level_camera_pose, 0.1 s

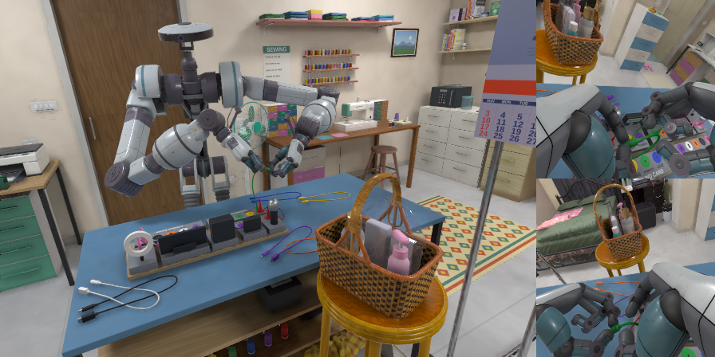R -38 352 1070, 61 74 29, 23 19 -95, 9, tips 24 37 133, 26 79 135, 8 55 93. L -8 383 1079, -80 60 -8, -26 -22 94, 0, tips 25 -45 133, 28 -69 136, 8 -56 79. Base. Camera 576, -2 35 94, 100 4 0
R491588517561574529523519405009t500500500i500500500m500500500 L498596520420560492474478594000t500500500i500500500m500500500 B500500500

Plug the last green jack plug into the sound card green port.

R492589518560575528522518404009t500500501 Lt501495498i501507496m500500501
